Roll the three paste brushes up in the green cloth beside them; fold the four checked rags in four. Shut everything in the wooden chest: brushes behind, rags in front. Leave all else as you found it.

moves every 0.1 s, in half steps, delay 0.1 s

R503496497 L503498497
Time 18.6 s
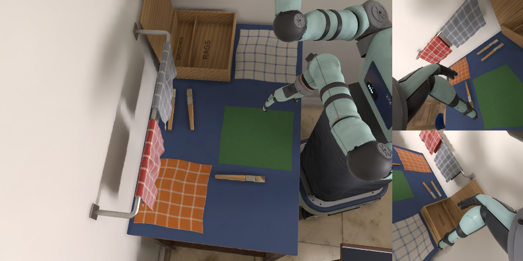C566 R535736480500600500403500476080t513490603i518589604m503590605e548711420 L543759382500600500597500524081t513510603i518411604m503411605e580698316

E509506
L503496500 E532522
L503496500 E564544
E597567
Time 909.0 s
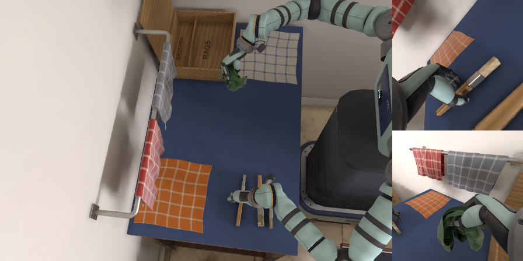C566 R506777416503577436400500495000t513531606i519542606m503539605e584771487 L511834323500600500599500488033t513483605i518438606m503438605e583777264

L502466504
L501466508502500500500
L500466516508502499500
L501464524516502498500
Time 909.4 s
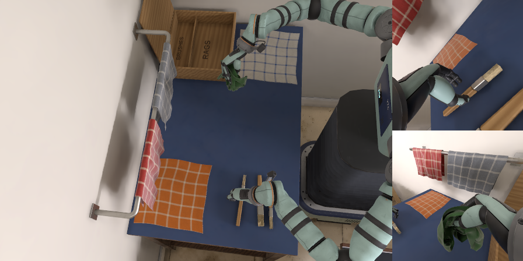C566 R506777416503577436400500495000t513531606i519542606m503539605e584771487 L511827325500600501599500487033t513483605i518438606m503438605e582774264

L500466534522504499500
L500468544528504498500
L498466551532504498500
L498468551534506500500
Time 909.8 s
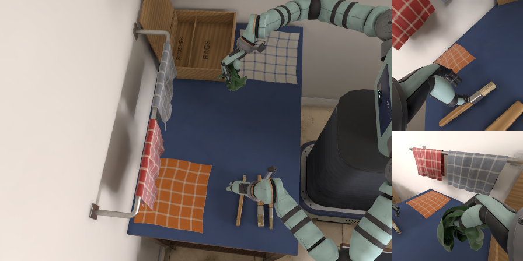C566 R506777416503577436400500495000t513531606i519542606m503539605e584771487 L511820334502598520599501485033t513483605i518438606m503438605e581774264

L498468549534506500500
L498468549532504498500
L498468551532506498500
L498470551534506500500
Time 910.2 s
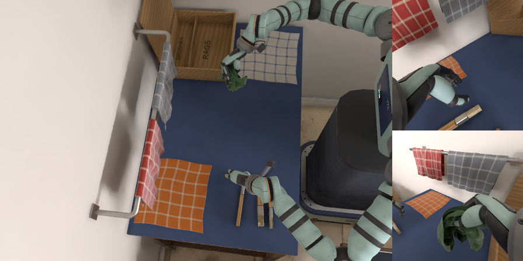C566 R506777416503577436400500495000t513531606i519542606m503539605e584771487 L509812347505589546598505481033t513483605i518438606m503438605e580776266

L498472551534504498500
L501472552532506498500
L501476556530508496500
L501480558529508494500
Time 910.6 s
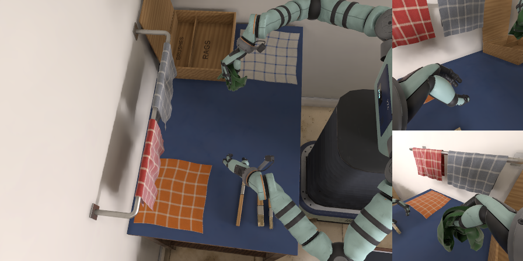C566 R506777416503577436400500495000t513531606i519542606m503539605e584771487 L509807358508577564597508478033t513483605i518438606m503438605e578780271

L502484560529508494500
L502484562529508494500
L501486558528508494500
L503488552524508495500
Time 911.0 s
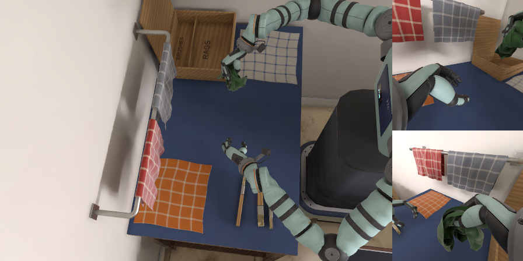C566 R506777416503577436400500495000t513531606i519542606m503539605e584771487 L509804372516560578596508474033t513483605i518438606m503438605e574786279

L503490540518506496500
L503492526512504496500
L504494512
hold
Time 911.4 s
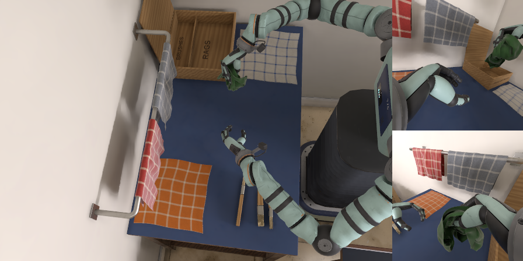C566 R506777416503576436400500495000t513531606i519542606m503539605e584771487 L509802380522550584595508471033t513483605i518438606m503438605e573788283

hold
hold
hold
R503506496502500500500 L503496492498498500500
R505516491504500499500 L504496481494496501500
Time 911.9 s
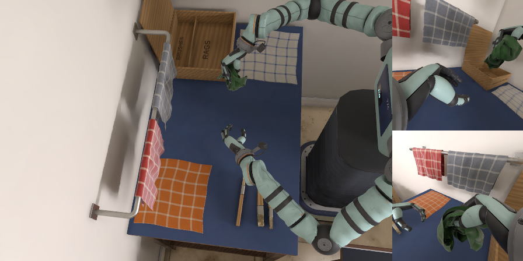C566 R506778416503577436400500495000t513531606i519542606m503539605e584771487 L509802379521551584595508471033t513483605i518438606m503438605e573788282

R504530487506502501500 L506496469488496502500
R506544481508502501500 L509496457484494502500
R507554479510502501500 L510494450482492502500
R507556477512502500500 L511494446478492503500
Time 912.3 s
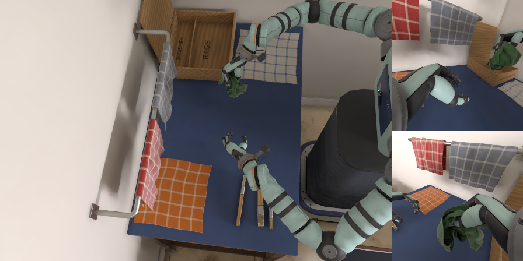C566 R507789412502581442400500497000t513531606i519542606m503539605e585776485 L510802368515562577597506476033t513483605i518438606m503438605e576783275

R507556477512504500500 L511494446478492503500
R507556477512504500500 L509496448478492503500
R507552477510504501500 L510498452474494501500
R507550477510504501500 L510500454472494502500
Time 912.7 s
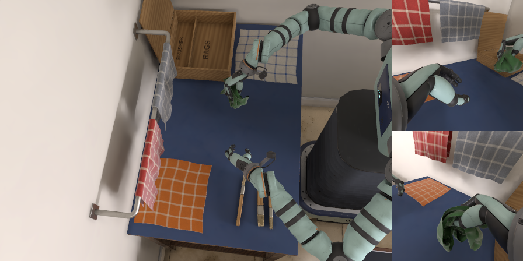C566 R508801407500585448400500499000t513531606i519542606m503539605e585781480 L512802358510573567598504480033t513483605i518438606m503438605e579776267

R507548479510504501500 L511500458472492502500
R507546479510504501500 L511500460472492500500
R507544477510504499500 L511502462472494500500
R505542477510504501500 L512502464472494502500
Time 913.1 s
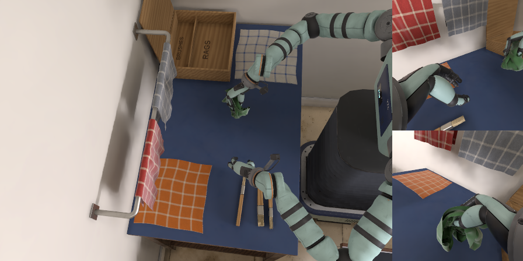C566 R509812403499589455400500502000t513531606i519542606m503539605e584786475 L514804348507586551599501485033t513483605i518438606m503438605e580770263

R505536477508504501500 L511502472476496501500
R503530477506502499500 L508502481482498500500
R501526480506500499500 L506502485486498502500
R499522480506500501500 L507502489488500502500
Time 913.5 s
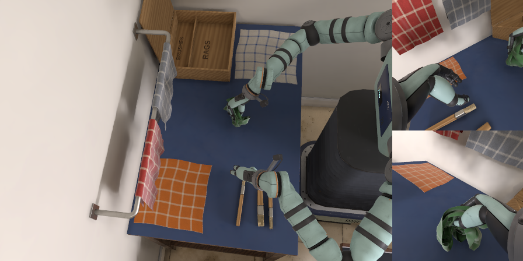C566 R509820398499592460400500503000t513531606i519542606m503539605e584790469 L515805342504593537599500488033t513483605i518438606m503438605e580766262

R499520478506500501500 L507502491488500502500
R499520478506500499500 L507500491488500502500
R499520480506500499500 L507500493490500501500
R500518482504500501500 L505500493490500501500
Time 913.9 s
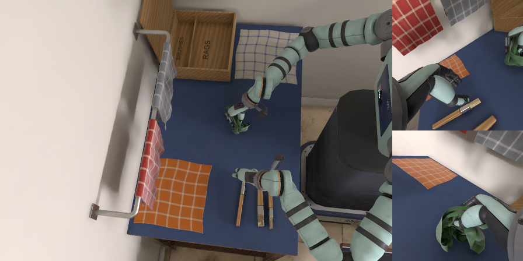C566 R508826393499593464400500503000t513531606i519542606m503539605e582791464 L516806340503595530599500488033t513483605i518438606m503438605e580765262

R500512488504500501500 L503500496492500501500
R501506494 L504500498
R501500496 L504498499498500500500
hold
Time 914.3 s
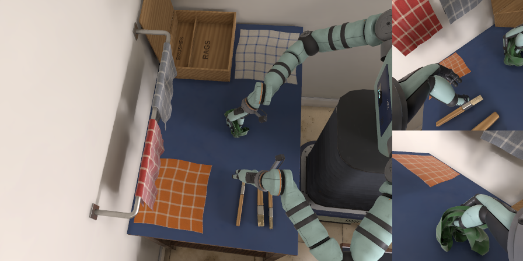C566 R508828390499594466400500503000t513531606i519542606m503539605e582792461 L517807339503597526599500488033t513483605i518438606m503438605e580765262

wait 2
Rt504537480i495477487m501490494
Rt501516494i498496498m500507501
Rt499483500i501523502m500530502
Rt499467499i499535500m500539501
Rt500461498i499532499m500534499
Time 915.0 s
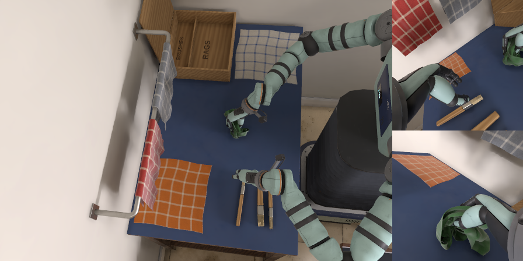C566 R508828390499594466400500503014t513527606i519553607m503556607e582792461 L517807339503597526599500488033t513483605i518438606m503438605e580765262

Rt500477498i498521497m500518498
Ri499508498m500506498
hold
Rt500501500
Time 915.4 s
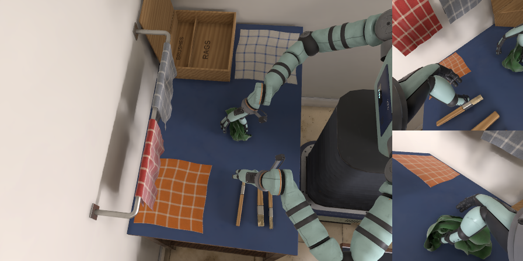C566 R508828390499594466400500503070t513498604i518580605m503581605e582792461 L517807339503597526599500488033t513483605i518438606m503438605e580765262

hold
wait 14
R502494504
R503490506
R505484507
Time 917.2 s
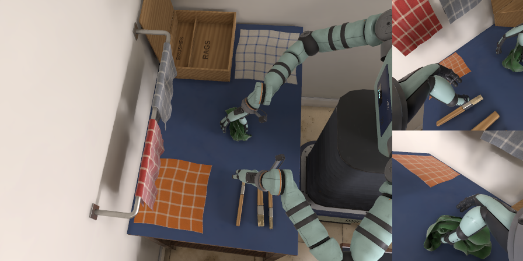C566 R508827391499594466400500503069t512498604i518581605m503581605e582792462 L517807339503597526599500488033t513483605i518438606m503438605e580765262

R505478509
R503476510
R504474512
R505474511
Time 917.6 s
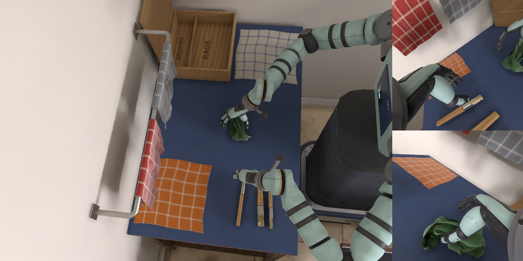C566 R509823393499594466400500503069t512498604i518581605m503581605e581790464 L517807339503597526599500488033t513483605i518438606m503438605e580765262

R505476511
R504476512
R504474512
R505474511
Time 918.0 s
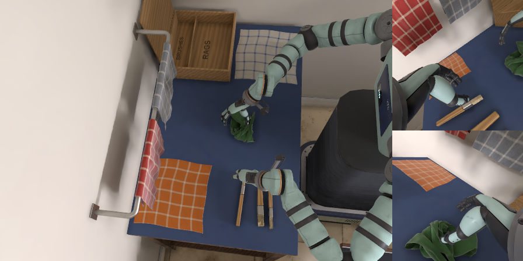C566 R509818395499594466400500503069t513498604i518581605m503581605e581789466 L517807339503597526599500488033t513483605i518438606m503438605e580765262

R505474511
R505474511
R506476515
R507474523502500500500e499482520
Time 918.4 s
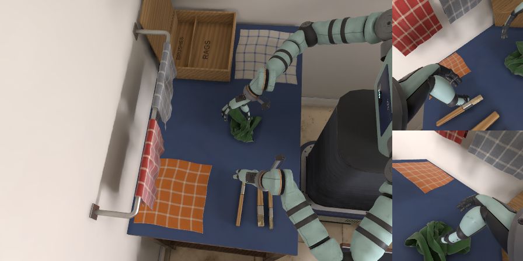C566 R510813398499594466400500503069t513498604i518581605m503581605e581787469 L517807339503597526599500488033t513483605i518438606m503438605e580765262

R512474531504500499500
R515474536504500499500
R516474542506500499500
R518476544506500499500
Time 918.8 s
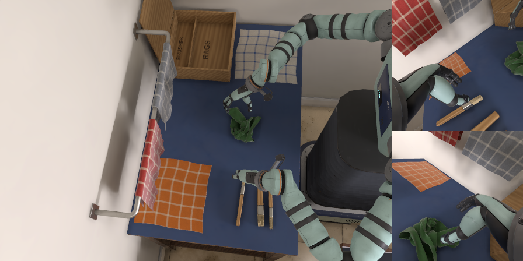C566 R512807406499595469400500503069t513498604i518581605m503581605e582783476 L517807339503597526599500488033t513483605i518438606m503438605e580765262

R518476544506500499500
R517476540506500499500
R515478536
R512482529504500499500
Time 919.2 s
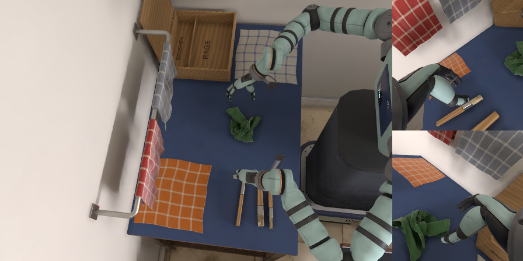C566 R516803415499596473400500504069t513498604i518581605m503581605e585779483 L517807339503597526599500488033t513483605i518438606m503438605e580765262

R509486519
hold
R502496502
hold
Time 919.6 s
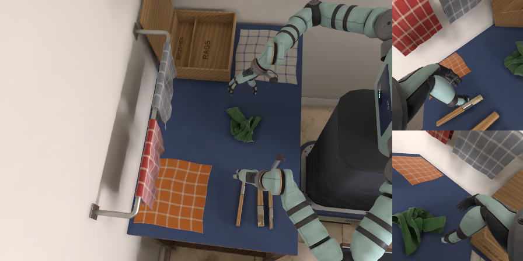C566 R517802417499597474400500504069t513498604i518581605m503581605e586778485 L517807339503597526599500488033t513483605i518438606m503438605e580765262

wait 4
R502496500
hold
hold
R500500500500496500500t500503500i500496500m500496500 L505498509502502500500t500502500i500499500m500498500
R496502499500492500500t500509500i500494500m500491500 L507500523504504499500t500506500i500495500m500494500
R492506499500486500500t500507500i500494500m500494500 L511504541506504499500
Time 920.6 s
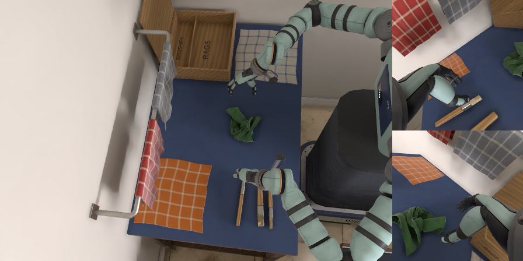C566 R516802417500597474400500501063t513502605i518577605m503577605e586778484 L517807341504596527599500487036t513485605i518436606m503436605e579766263

R490510497500480500500i500494500m500495500 L515508555508506499500
R488512498500478500500i500498500m500499500 L518508562510508499500
R488512498500476502500t500509500i500494500m500497500 L519510568510508497500
R487514496500474502500t500502500i500497500 L519510568510508497500
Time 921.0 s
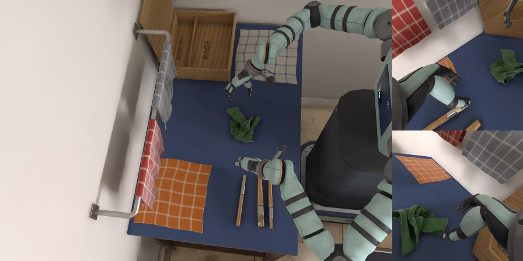C566 R513806416504597475402500481049t513509605i518571605m503572605e585779483 L521810357508594534598499481044t513489605i518433606m503432605e575773269

R485514496500474500500t500506500i500495500m500497500 L519508568512508498500
R485512496500476500500t500499500i500500501 L521510568512510498500
R487514496502476502500 L519510568512510498500
R487516496502476502500i500501500 L519510566512508498500
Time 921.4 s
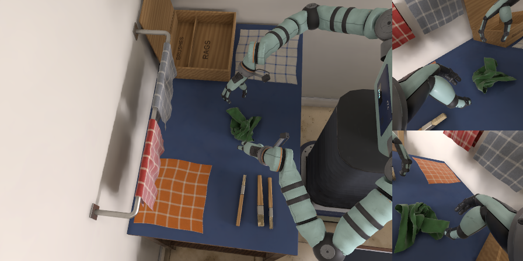C566 R509810415509597478407500463047t513510605i518570606m503570605e584779481 L525813372512590541596500474044t513489605i518433606m503432605e571780278

R489516493500476500500 L518512564510508499500
R491516493500478502500 L518514558508508499500
R493520493502480502500 L515518553506506497500
R495524493502484502500 L514520547504506499500
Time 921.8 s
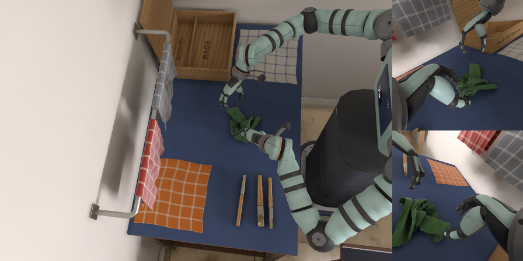C566 R507814414512597480414500449047t513509605i518569605m503570605e581780477 L528816384515588545595499469044t513489605i518433606m503432605e569787287

R495524491502484502500 L514520545504506499500
R497526490502484502500 L514522543504506499500
R497526490502484502500 L513522541502506500500
R497524492502488502500 L513522537502504500500
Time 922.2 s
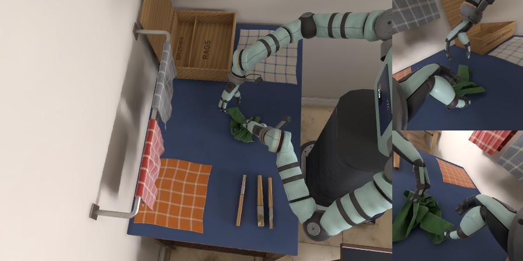C566 R506820412513598483421500439047t513509605i518569605m503570605e580782473 L530822393518587546593500464044t513489605i518433606m503432605e569791295

R499524494500490502500 L510522531502504500500
R499524496500494502500 L507520519
R502522498 L506518513
R502520500 L503520508
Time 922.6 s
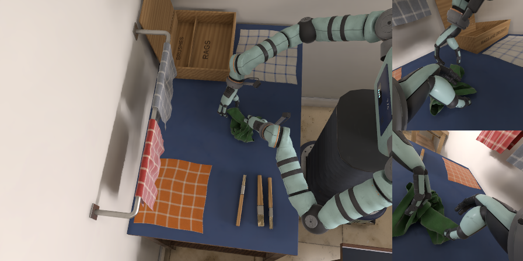C566 R505826411513598484424500435047t513509605i518569605m503570605e580784470 L531827399519587546593500463044t513489605i518433606m503432605e569795299

R502520500500500500500 L503520508
R502522500 L503518508
R502522500 L503518506
R502520500 L503518506
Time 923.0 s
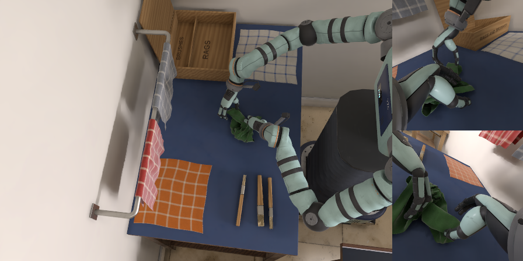C566 R505832411514598484424500435047t513509605i518569605m503570605e580786468 L532832400519587546593500463044t513489605i518433606m503432605e571797301

R504518499 L503516506
R504512499 L502510504
R502506498 L502506502
hold
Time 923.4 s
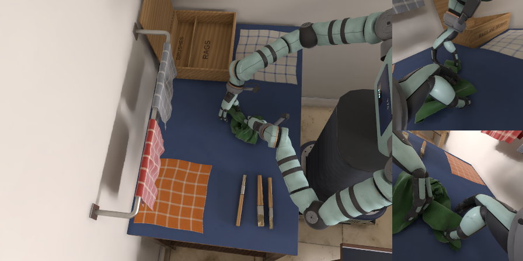C566 R505836411514598484424500435047t513509605i518569605m503570605e581788467 L532835401519587546593500463044t513489605i518433606m503432605e572798302

hold
Rm500500501
hold
Rt500501500i500499500m500499501 Lt500497499i500502499m500501500
Rt500505500i500495500m500495500 Lt500493499i500506499m500505500
Lt500494500
Rt500505500i500495500m500495500 Li500505500m500505500
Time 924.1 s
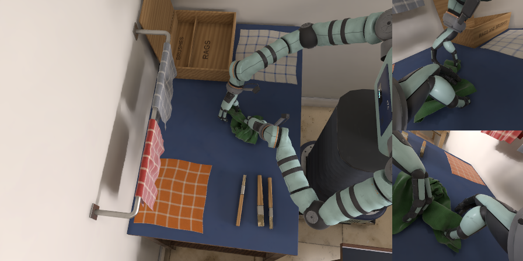C566 R505835411513598484424500435042t513512605i518567605m503567605e581788467 L532835401519587546593500463037t513485604i518437605m503435605e572798302

Rt500504500i500495500m500495500 Lt500497500i500504500m500505500
Rt500504500i500495500m500495500 Lt500496500i500504500m500505500
Rt500504500i500495500m500495500 Lt500496500i500504500m500504500
Rt500504500i500495500m500495500 Lt500496500i500504500m500504500
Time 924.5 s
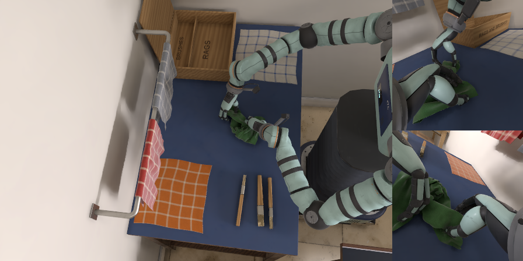C566 R505835411513598484424500435032t513516605i517561605m503562605e581788467 L532835401519587546593500463027t513480604i518442605m504440605e572798302

Rt500504500i500495500m500495500 Lt500496500i500504500m500504500
Rt500505500i500495500m500495500 Lt500496500i500504500m500504500
Rt500505500i500495500m500495500 Lt500496500i500504500m500504500
Rt500505500i500495500m500495500 Lt500496500i500504500m500504500
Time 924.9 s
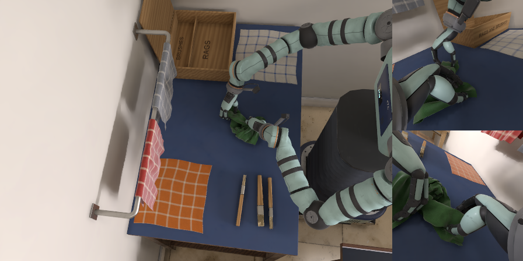C566 R505836411514598484424500435021t513521605i517555605m504556605e581788467 L532835401519587546593500463018t513476604i518447605m504445605e572798302

Rt500505500i500495500m500495500 Lt500496500i500504500m500504500
Rt500505500i500495500m500495500 Lt499496500i500504500m500504500
Rt500505500i500494500m500495500 Lt499496500i500504500m500504500
Rt500505500i500494500m500495500 Lt500496500i500505500m500504500
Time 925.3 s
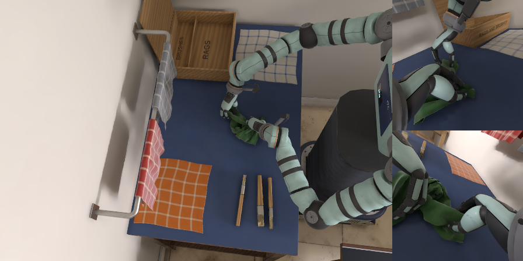C566 R505836411514598484424500435010t513527605i517549606m504550605e581788467 L532835401519587546593500463008t513471605i518451605m504450605e572798302

Rt500506500i500494500m500495500 Lt500495500i500505500m500504500
Rt500506500i500494499m500495500 Lt500495500i500505500m500504500
Rt500506499i500494498m500495500 Lt500495500i500505499m500504500
Rt500507499i500494498m500495500 Lt500494500i500506499m500504501
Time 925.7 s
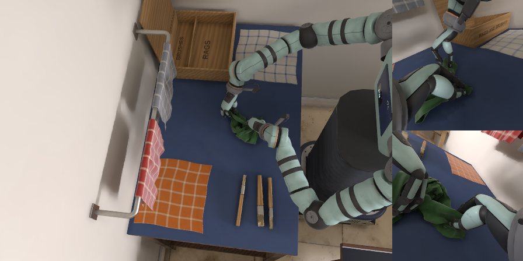C566 R505836411514598484424500435000t513531605i518544606m504544605e581788467 L532835401519587546593500463000t513467605i518456606m504454605e572798302

Rt500505499m500495500 Lt500493499m500505500
Ri500498499m500499499 Lt500492499m500505500
Rt500510497i499494498m500498498 Li499502499
Rt501514495i499492497m500496498 Lt501491497i499503499m500503498
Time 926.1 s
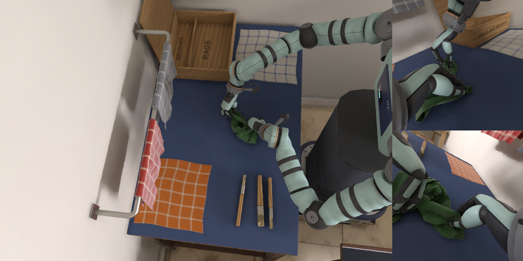C566 R505835411514598484424500435000t513532606i518543606m503542606e581788467 L532835401519587546593500463000t512466606i519459605m504457606e572798302

Rt501516494i498490496m500495498 Lt502485495i498507497m500505497
Lt502483494i498509496m500506497
hold
Rt502515495
L502500500
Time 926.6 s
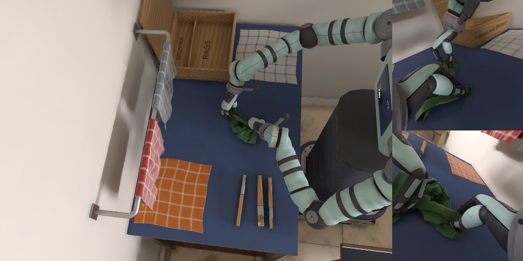C566 R505835411514598484424500435000t512533605i517544606m503542605e581788467 L532835401519587546593500463000t511465606i517459605m503457606e572798302

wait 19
R502494502t502517494i500488496 L502496498t503481494i500510496m501507497
R502488504500502500500t503523490i499484493m501493496 L501490496t504475490i499514494m501509496
R502480504500504500500t503521492i499486494m501494497 L499480494t504475489m501509495
R504472503500506500500t502516495i498491496m501495498 L499474490498498502500t504474489i497514493m501511495
R507468505498506498500t502513496i499492497 L500470488
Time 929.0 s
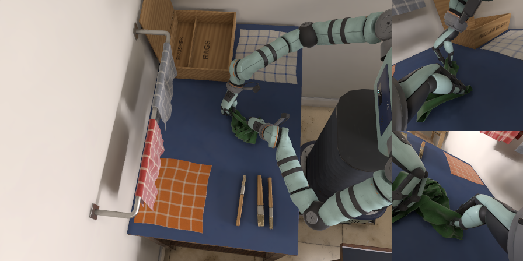C566 R505833412513598484423500436000t511533605i516543606m502542605e581787469 L531833400518587546593500463000t512464605i519461604m504457606e571797301

R505468507498506498500m501496498 L498468488498496500500
R503466508498508498500 L499468490e487482492
R505466505498508498500 L498468488498498500500
R505468505500506500500 L498468488498498500500
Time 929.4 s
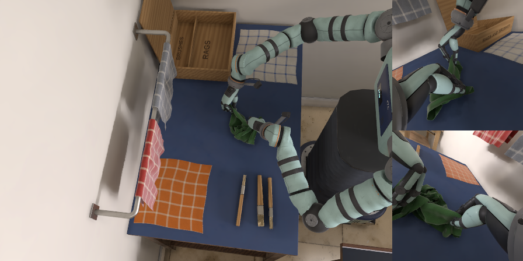C566 R506826413514597481419500441000t512533605i517543606m503542606e582784473 L531826398517588545594500465000t513464606i519460605m507457607e569794299

R505466507500508500500 L498466488498496500500
R507466507498510498500 L496466486
R509466507496512499500 L496466484498496502500
R513466504496514499500 L493468479498496500500
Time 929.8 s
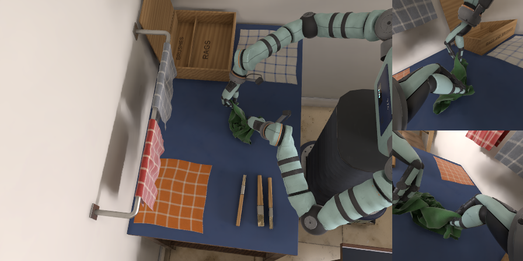C566 R507819415513597479415500447000t512533605i517543606m503542606e583782476 L530819395515588545595500468000t513464606i519460605m507457607e567791297

R515468504494516497500t502514495i500490496m501495497 L491466475498496500500
R515468504494518497500 L491466475498494500500
R515466504494520497500t502513496i499491497m501495498 L489466475498494500500
R517466504494520497500t502514495i498491496 L489466475496496501500
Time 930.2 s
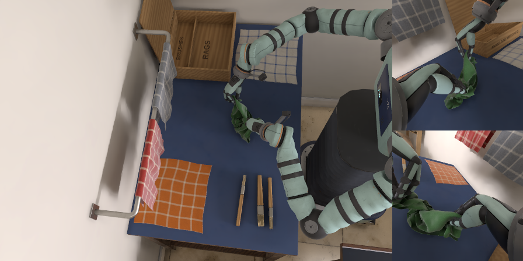C566 R509812416511596474409499459000t512534605i519542606m503542606e585780481 L527813389513589544596500472000t513464606i519460605m507457607e566786293

R517466506494518499500t502516494i498489495m501494497 L488466473496496501500
R517466504494518499500t502519493i498488495m501494497 L488466473498494500500
R517466504496520497500t502518494i498490496 L489466475498494502500
R517466504496520497500t501514495i497493497m500495497 L491466475498494502500
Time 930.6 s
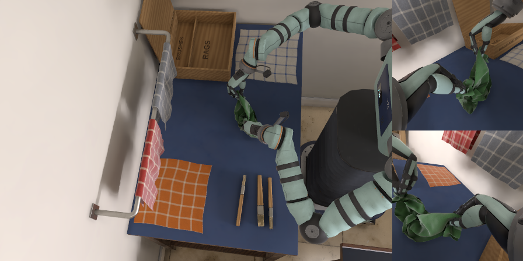C566 R512805416508594468404499473000t513533606i520541605m504542606e587778485 L524805384511590542597500475000t513464606i519460605m507457607e564781289

R517466504494518499500 L491466475498494500500
R517466504494518499500 L489464475498494500500
R517466504496518499500m500495498 L487464477498494500500
R516464502496518499500 L487464479498494500500
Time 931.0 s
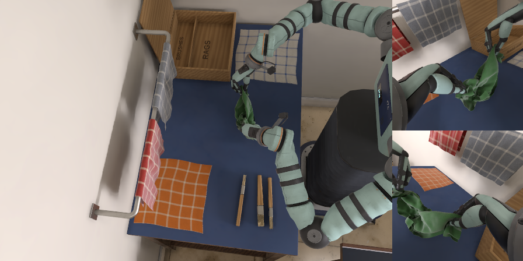C566 R516798417504593463401499487000t512533605i519541605m503541606e588775488 L521798378509590542598500480000t513464606i519460605m507457607e563776286

R516462500496518499500 L487462479500494500500
R518462500496518499500 L487462479500494500500
R518462502496518501500 L490462481500494500500
R516464502498516500500 L490462481500494500500
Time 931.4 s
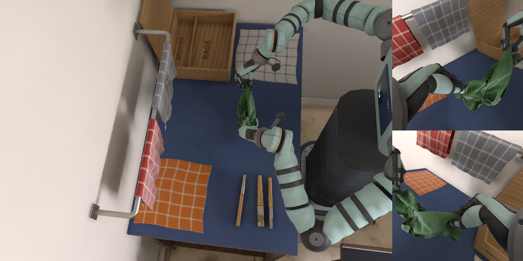C566 R519790418499591460400500502000t512532606i519541605m503541606e589772491 L518791374507591542599500484000t513464606i519460605m507457607e562770283

R516468502498514498500 L490466483500496500500
R512474500498510500500 L493476489
R508482499498506500500 L497484492500498500500
L499490496
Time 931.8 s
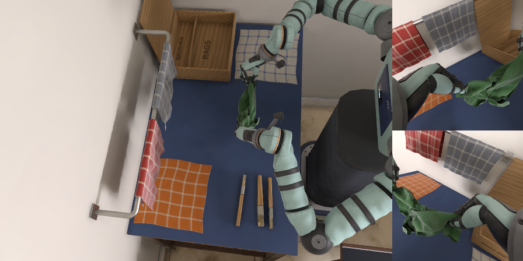C566 R521784418495591458401500511000t512532606i519541605m503541606e588769492 L516785371506591542599500487000t513464606i519460605m507457607e561767282

hold
hold
hold
hold
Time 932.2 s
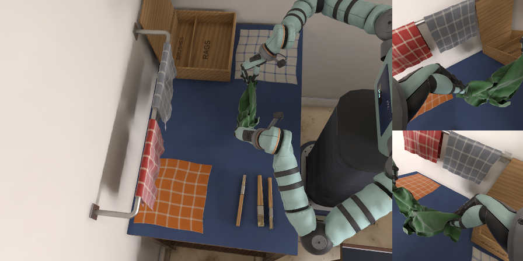C566 R522784418495590458401500512000t512532606i519541605m503541606e588768492 L515784370506591542599500487000t513464606i519460605m507457607e561767282

hold
hold
hold
hold
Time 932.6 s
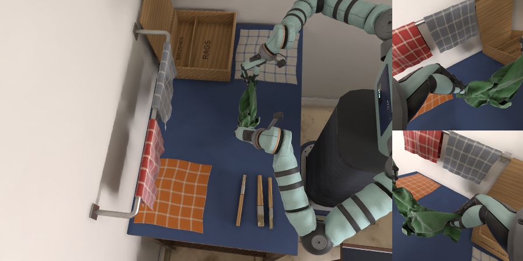C566 R522784418495590458401500512000t512532606i519541605m503541606e588768492 L516784370506591542599500487000t513464606i519460605m507457607e561767282

R504496503 L501496496
R505496505 L501496494
R503496508500502500500 L501498492
R503496510 L501498490
